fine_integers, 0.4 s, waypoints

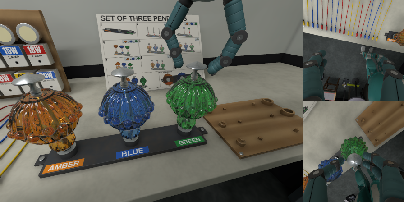R 386 -173 182, -1 0 -100, -67 -74 1, 43, tips 0 -31 145, 12 29 146, -12 29 147. L 335 372 292, 0 0 -100, 7 -100 0, 126, tips 0 75 145, 12 -74 147, -12 -74 147. Base. Head -18 32. Camera 193 -28 243, 80 -26 -53, -31 -95 0
38559,-17278,18206,29256,-11309,-103,4301,0,-3073,14529,1152,2934,14615,-1151,2944,14658,33543,37163,29198,31386,1093,-35,12610,0,7514,14545,1151,-7406,14654,-1151,-7406,14654,0,0,0,-3117,5633

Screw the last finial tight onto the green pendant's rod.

38557,-17270,18235,29230,-11364,-98,1970,0,-1802,14530,1152,1771,14616,-1151,1682,14658,33494,37167,29235,31388,1016,50,12610,0,7514,14544,1152,-7406,14654,-1151,-7406,14654,40,-5,0,-3059,5589
